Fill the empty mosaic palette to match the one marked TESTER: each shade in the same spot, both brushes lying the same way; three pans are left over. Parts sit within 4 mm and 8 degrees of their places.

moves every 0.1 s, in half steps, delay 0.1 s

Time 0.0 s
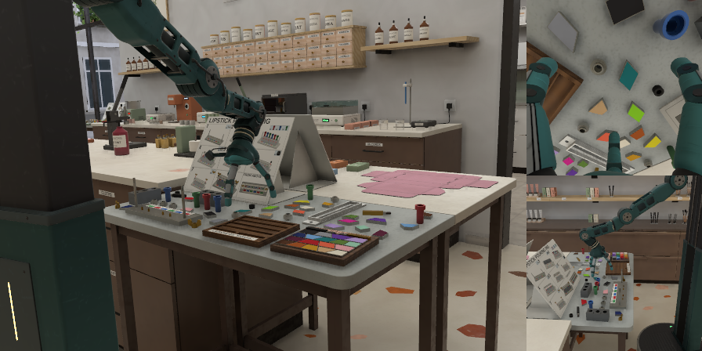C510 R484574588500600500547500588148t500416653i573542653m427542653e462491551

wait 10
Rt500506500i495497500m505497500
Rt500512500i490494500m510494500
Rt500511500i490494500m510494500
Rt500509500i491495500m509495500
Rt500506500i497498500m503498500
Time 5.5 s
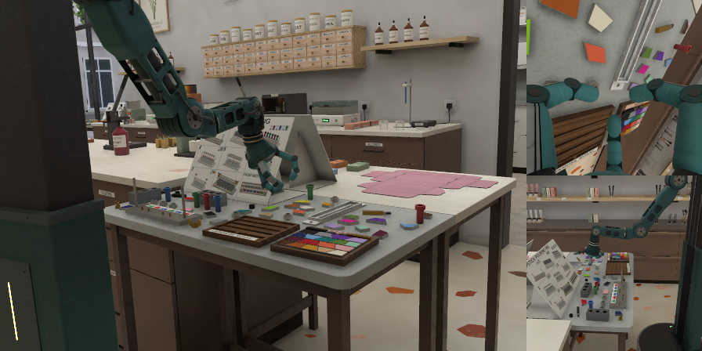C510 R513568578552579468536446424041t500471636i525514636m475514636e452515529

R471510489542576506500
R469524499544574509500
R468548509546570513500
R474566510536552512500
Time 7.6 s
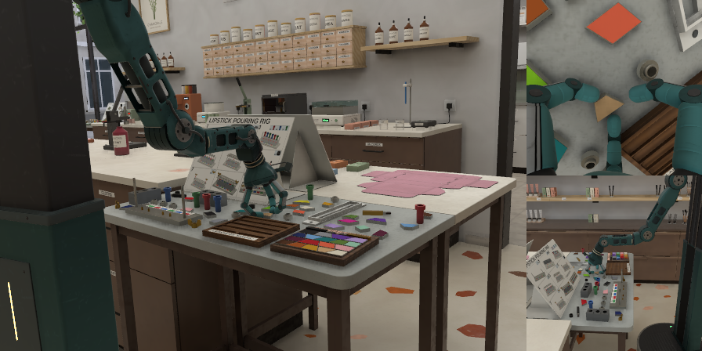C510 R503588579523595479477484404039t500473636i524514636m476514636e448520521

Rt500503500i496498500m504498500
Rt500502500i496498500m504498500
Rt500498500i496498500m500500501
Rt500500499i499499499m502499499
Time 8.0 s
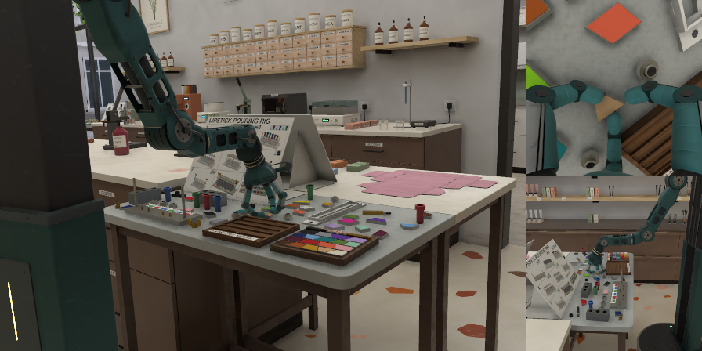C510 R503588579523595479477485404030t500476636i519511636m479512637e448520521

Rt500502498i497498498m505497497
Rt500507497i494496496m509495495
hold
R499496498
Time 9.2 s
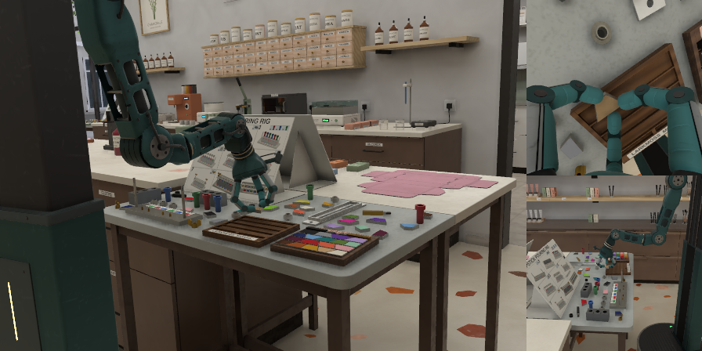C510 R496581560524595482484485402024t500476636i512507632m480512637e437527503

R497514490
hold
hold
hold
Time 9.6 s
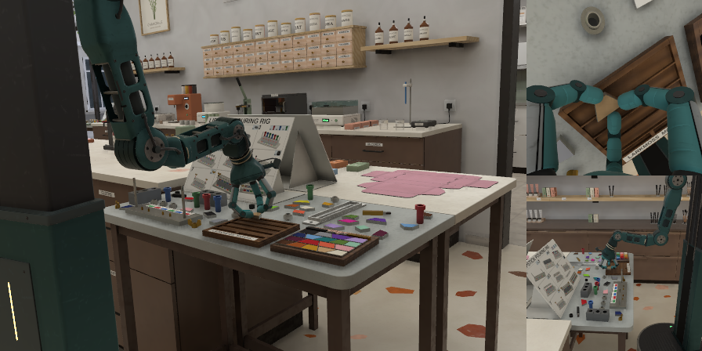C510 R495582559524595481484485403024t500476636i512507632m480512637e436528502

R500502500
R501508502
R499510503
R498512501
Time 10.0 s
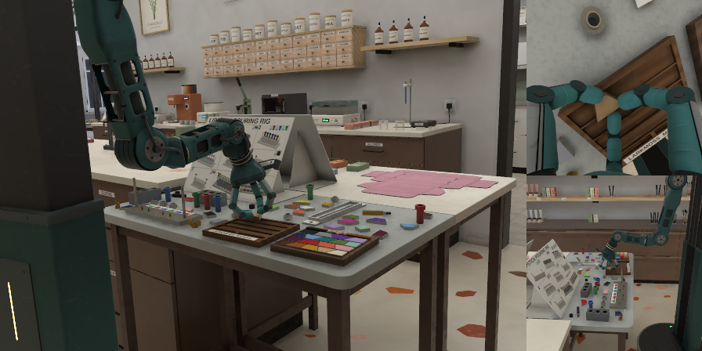C510 R495584559524595481484485403024t500476636i512507632m480512637e436528502

R500510500
R500506500t500505497m507496496
R500504500t500502499m503499499
Rt500499500m499500500
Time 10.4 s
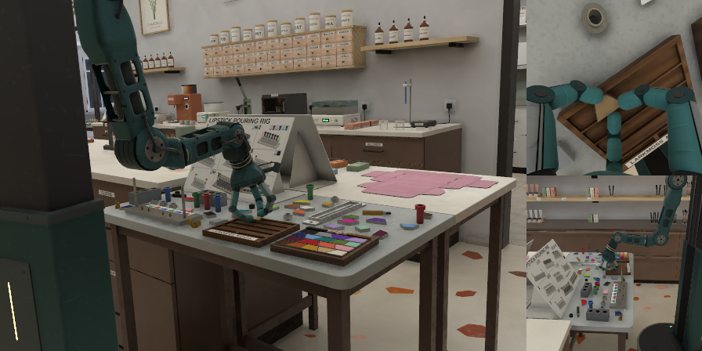C510 R495585559524595481484485403024t500476636i512507632m479512637e436528502

Rt500498500i501501500m499501500
Rt500497500i502501500m498501500
Rt500497500i503502500m497502500
R500500500t500495501i504502500m495503500
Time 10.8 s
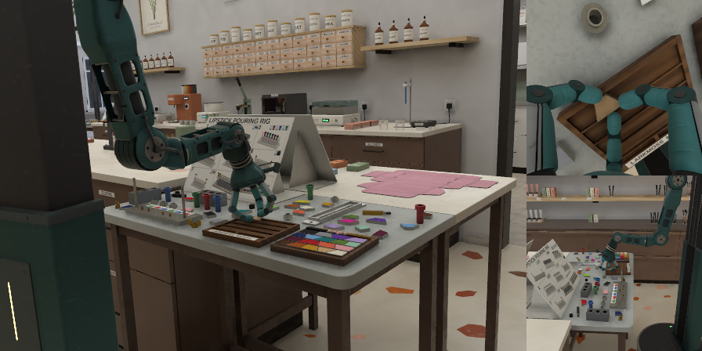C510 R495585559524595481484485403028t500474636i514508632m478512636e436528502

Rt500495501
hold
Rm500500501
Rm501499500
Rt500498501
hold
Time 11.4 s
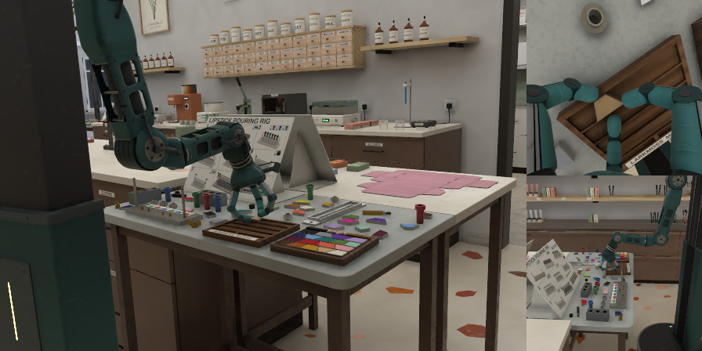C510 R495585559524595481484485403035t500470636i517510632m475514637e436528502

hold
Rt500499501
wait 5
R510484497t500500501
R524468493t500499501i506504505m502499500
R552468487500502500500t500502500
R577480477500504500500i505503503
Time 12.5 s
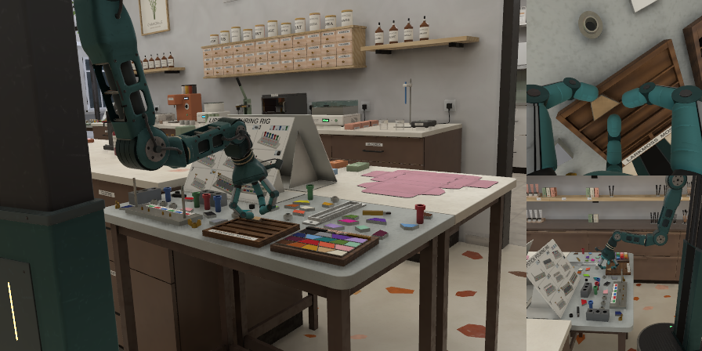C510 R497582559524595481484485403036t500470637i518510633m476514636e437528503

R596490471500504500500
R607496470499504498500t500502500
R611498469499504498500
R607500470500504500500
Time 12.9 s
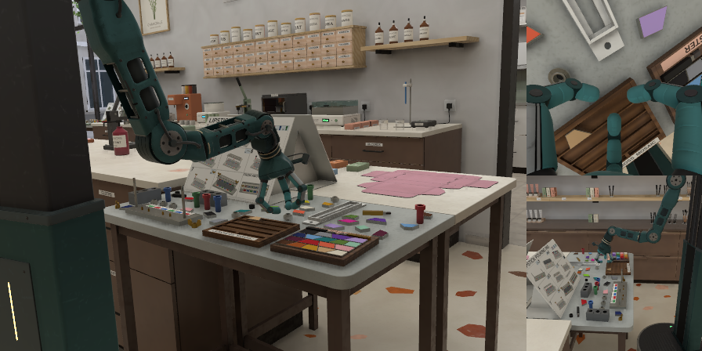C510 R517579553523595480481485403037t500472637i523513636m477513636e448525507

R599508472
R588516473499502498500
R561528482499502498500
R532534491
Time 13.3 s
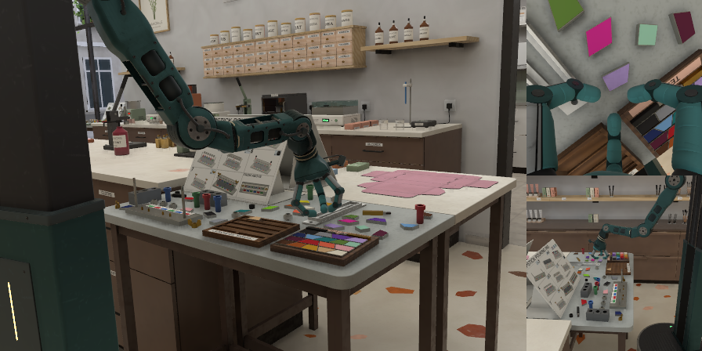C510 R540582546523595479478484404037t500473637i523513636m477513636e466516511

R510522497
hold
hold
hold
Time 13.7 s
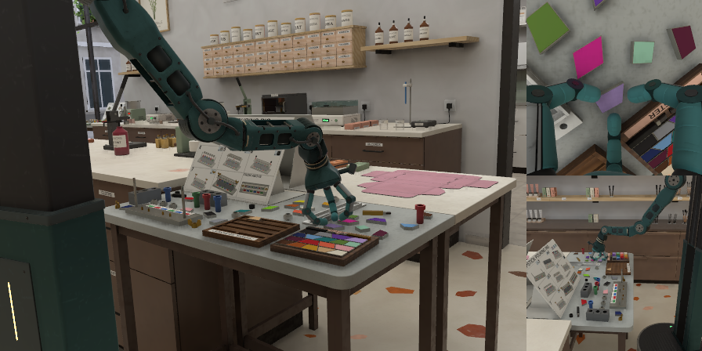C510 R543586545523595479478484404037t500473637i523513636m477513636e468515511

R500502500
R500502500500508500500
R496502500500520500500
R494504501502522499500
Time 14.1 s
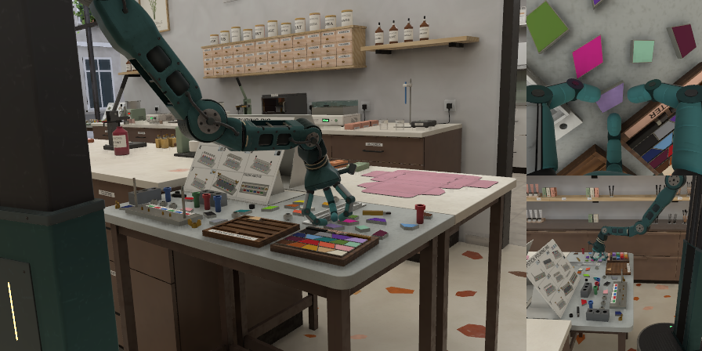C510 R543586545522595478474484405037t500473637i523513636m477513636e468515511

R496508500502512499500
R499510498500504500500
R500512500
R500508500t500505499i496498500m504498500
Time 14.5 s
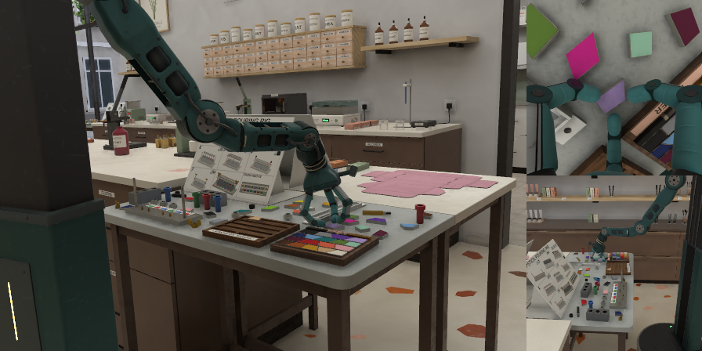C510 R542588545520595477466485407037t500473637i523513636m477513636e468515512

R500504500t500505500
Rt500504500i496498500m504497500
Rt500499499i499500499m501499499
Rt500501498i497498498m505497497
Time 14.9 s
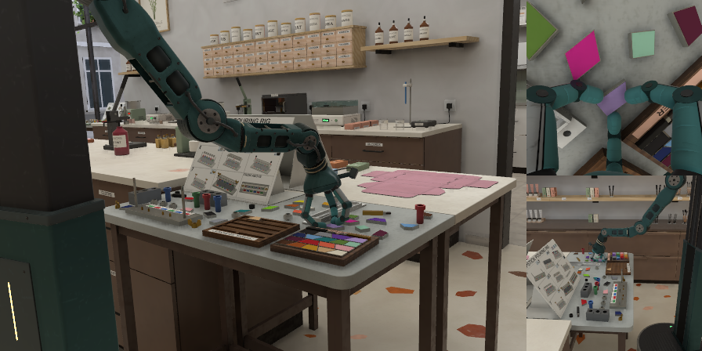C510 R542588545520595477466485407030t500476637i519511636m479512637e468515512

Rt500504497i495497496m507496495
R496488500t500506497i494497496m508496495
R487470501500498500500t500507497i495497498m509495496
R462460501500496500500
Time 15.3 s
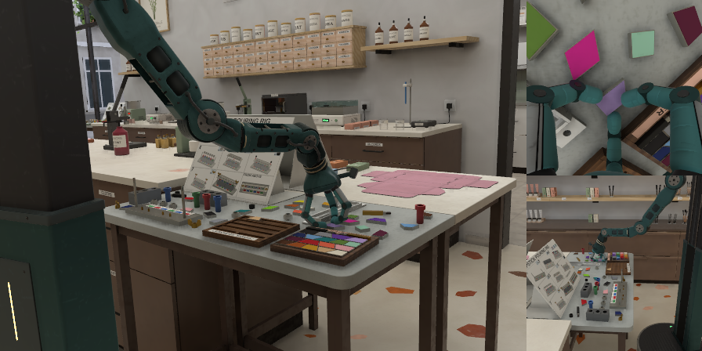C510 R541587545521595477466485407026t500475636i514508632m480512636e466516511

R427460500500494500500
R397472501498492501500m509495495
R380486503498492501500
R376498503498492501500
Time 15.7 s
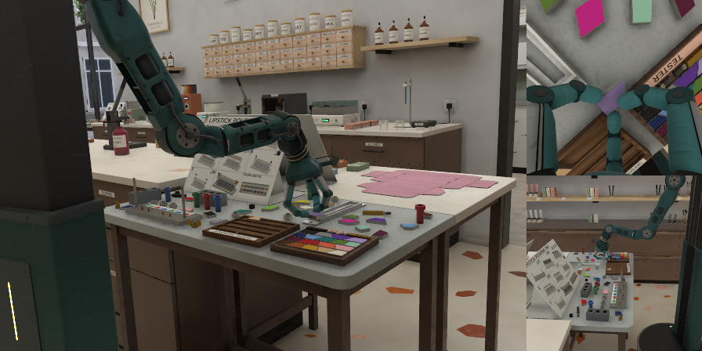C510 R524579546522595478471485405024t500476637i512507632m480511637e449525505

R373502503498492501500
R373502503500490500500
R373502503501490502500
R377502502499492503500
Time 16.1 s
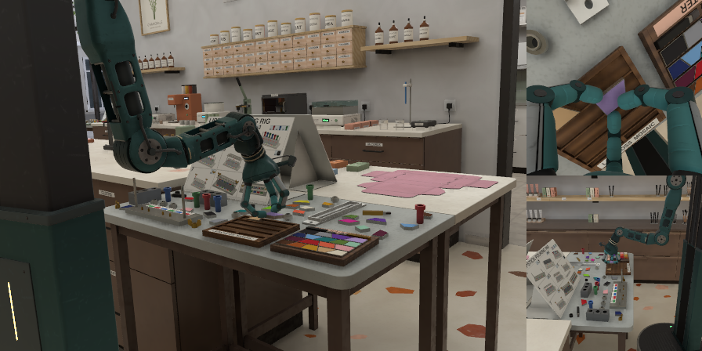C510 R500579546524595479477485404024t500476637i512507632m480511637e434529497

R387502504498492501500
R411510502500492500500
R445518501501496502500
R473518501
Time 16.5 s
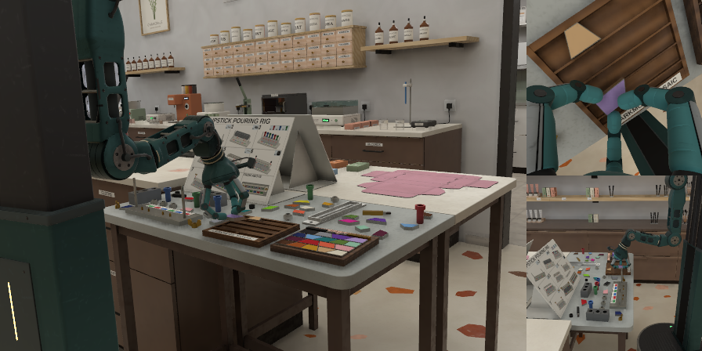C510 R475580547525595481484485403024t500476637i512507632m480511637e423529484

R491510500499500503500
hold
R501500502
hold
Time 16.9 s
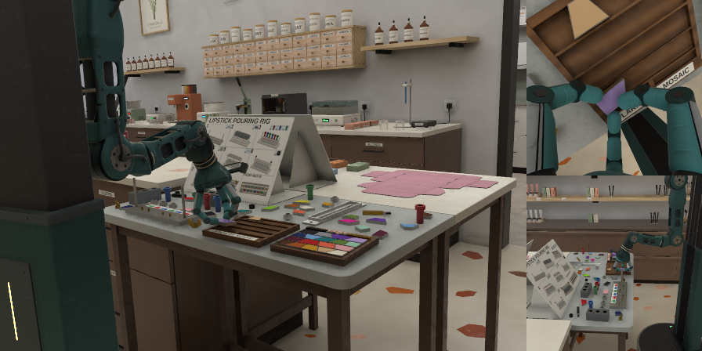C510 R473582547524595481484484403024t500476637i512507632m480511637e423529484

R498500501500504500500
R497500499500512500500
R499502498500512500500
R500504500
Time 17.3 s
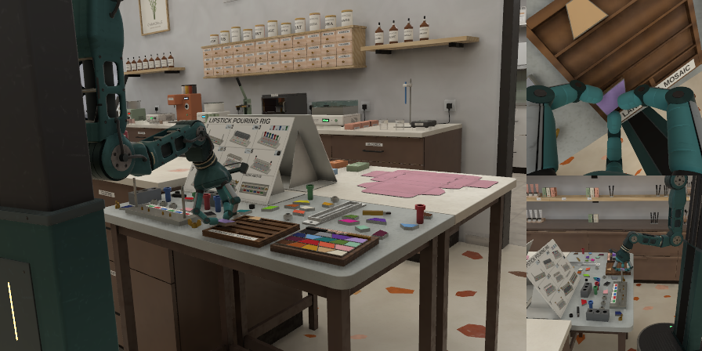C510 R473582547523595480480484403024t500476637i512507632m480511637e423529484

R500508500
R498510501m508494494
R498510501
R498508501m508494494
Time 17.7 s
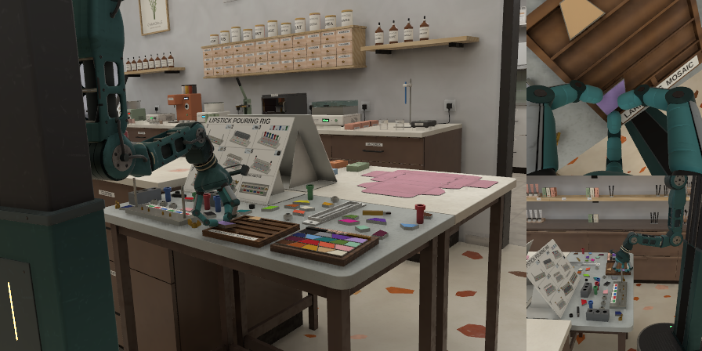C510 R473584547523595479477484404024t500476637i512507632m480511637e423529485

R498506501t500504498m504497498
Rt500501500m500500501
Rt500499500i501501500m499500500
Rt500498500i502501500m498501500
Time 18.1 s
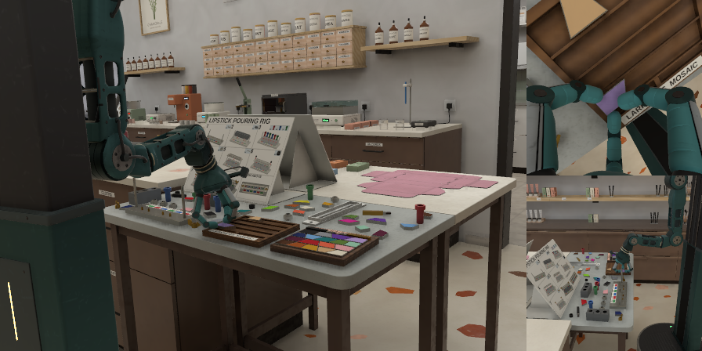C510 R473585547523595479477485404024t500476637i512507632m480511637e423529484

Rt500497500i503502500m497502500
Rt500496500i503502500
Rt500494501i508505502m495503500
Ri508505503m495503500
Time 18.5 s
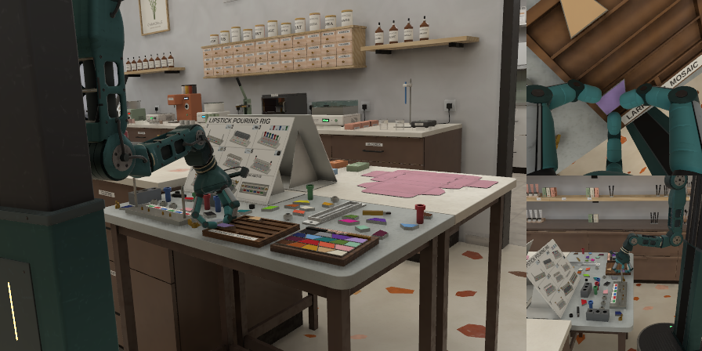C510 R472585547523595479477485404030t500473637i515509632m478513637e423529484

Rt500499500i507504503m495503500
Rt500502499m499501500
hold
Ri501501501
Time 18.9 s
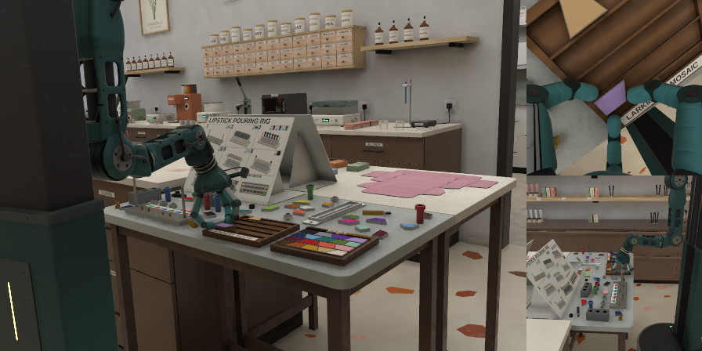C510 R473585547523595479477484404040t500471636i523513636m475514636e423529484

Rt500501500
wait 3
Rm500500501
R498498501
hold
hold
Rm500500499
hold
hold
R498490508501492502500
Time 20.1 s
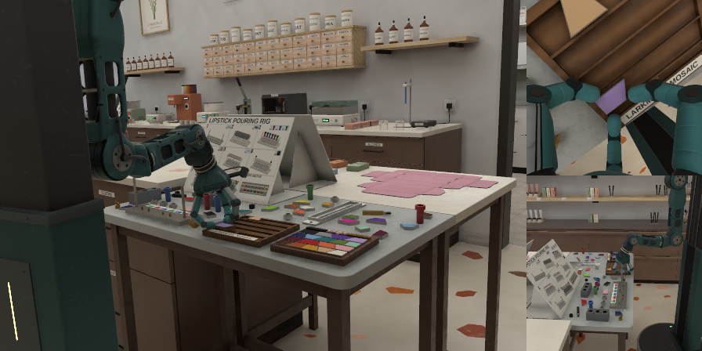C510 R472585547523595479477484404039t500472637i524514636m476514636e423529484

R495480519502482508500t500498500i502501500m498501500
R489484541501460518500
R481492564499436526500
R476498580494422531500
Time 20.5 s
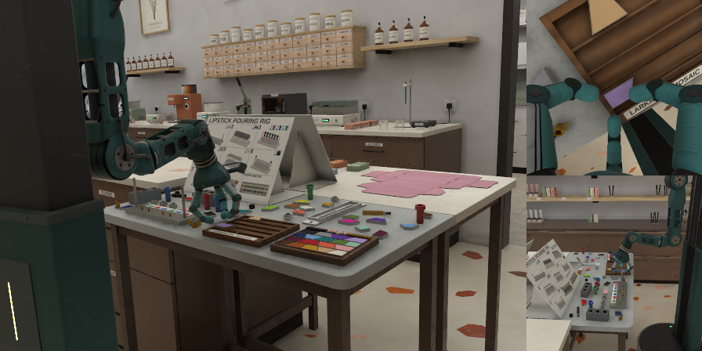C510 R470582554518597485501484401043t500470637i525515636m474515636e427529491

R472500589491416533500
R472500594484414532500
R471500592480414530500
R473500579480424525500
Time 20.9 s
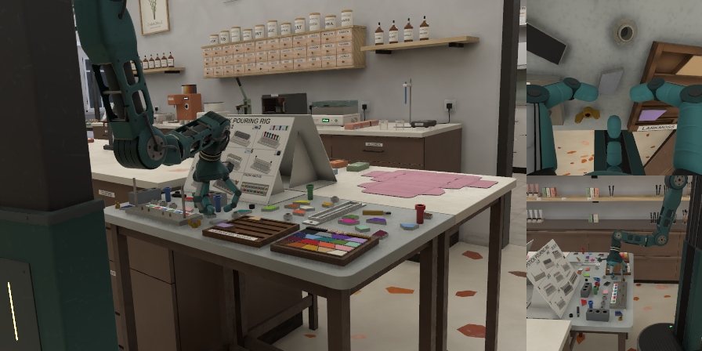C510 R464582573506598482562483423043t500470637i526515636m474515636e440524516

R477502566480438518500
R481508552485452513500
R487516535489466509500
R492518518493480504500
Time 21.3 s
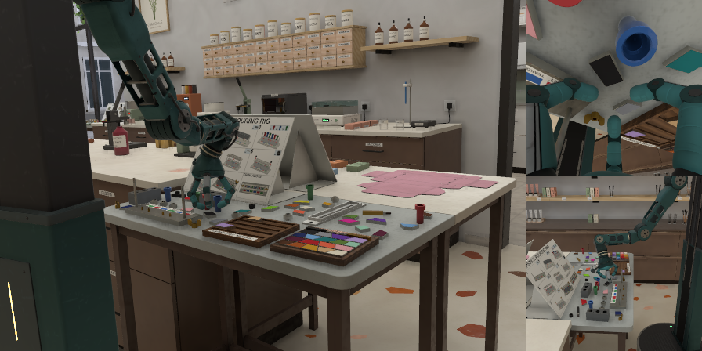C510 R459584586503596471590484460043t500470637i526515636m474515636e447511538

R497510506
hold
hold
R500506500500498500500
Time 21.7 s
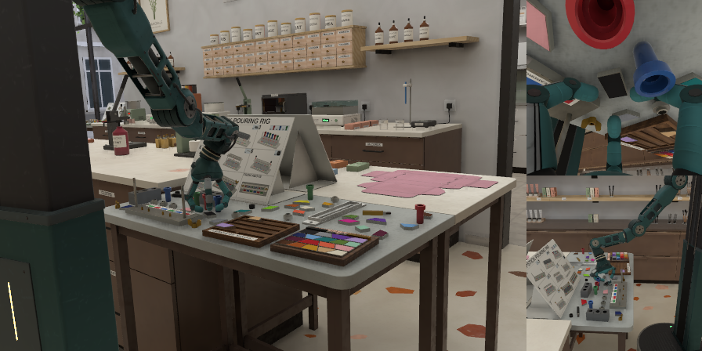C510 R459585587504595469592484465043t500470637i526515636m474515636e448509541

R500514500500494500500
R500514500
R500512500t500504500i498499500m502499500
Rt500506500i496498500m507496500
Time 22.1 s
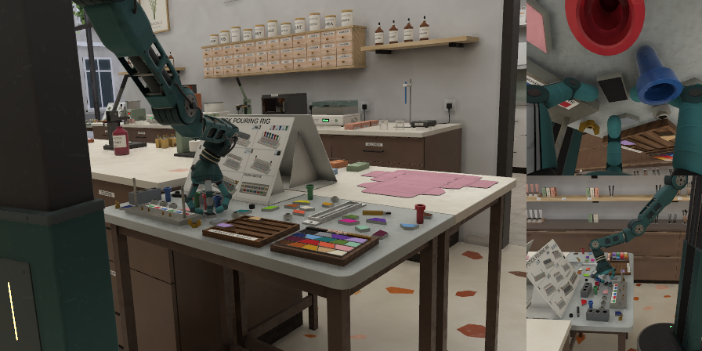C510 R459588587505595469593484468043t500470637i526515636m474515636e448507542

Rt500506500i496498500m504498500
Rt500504500i496498500m504498500
Rt500503500i496498500m504498500
Rt500498500i499500500m502499500
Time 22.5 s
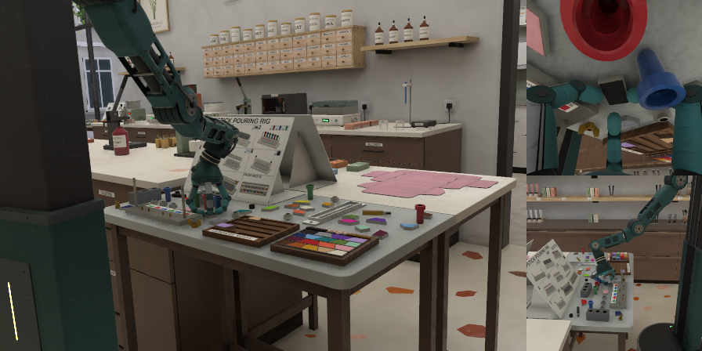C510 R459588587505595469593484468032t500476637i522513637m479512636e448507542

Rt500500498i497498498m502499498
Rt500503497i494497496m504498497
R500498500502500499500t500505497i492496495m506497496
R504484500511496496500i493496496
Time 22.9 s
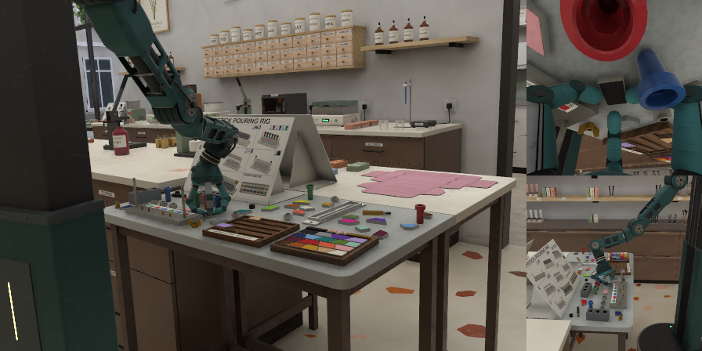C510 R459588587505595469593484468029t500476636i521512636m483510634e448508542

R508468498521492493500t500507497i491495495m504498498
R518454492529478486500i491495496
R537446488533458477500m501499500
R557456484530440467500
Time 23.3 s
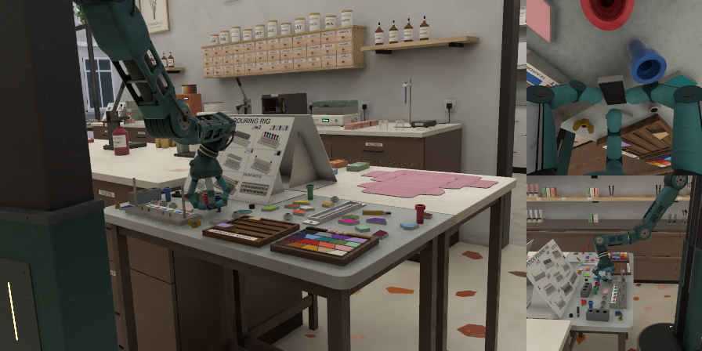C510 R462581587516598488596482477025t500476637i521512637m487507632e443518528

R571476483519428460500
R575494483504420454500
R575500483491418455500
R571500479483420457500
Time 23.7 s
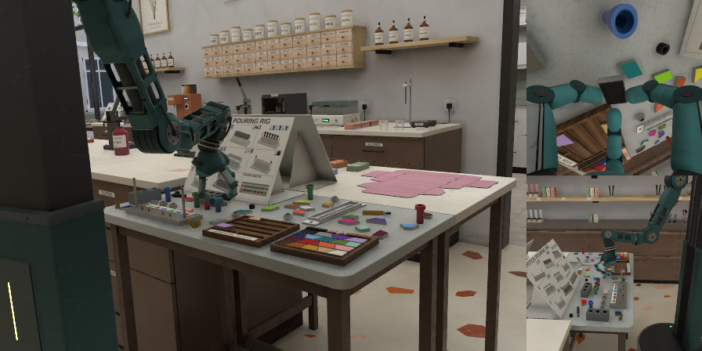C510 R478576584542589515586455525025t500476637i521512637m487507632e440522520

R566500474477422460500
R560500468472422463500
R556500464466420469500
R547500462462418478500
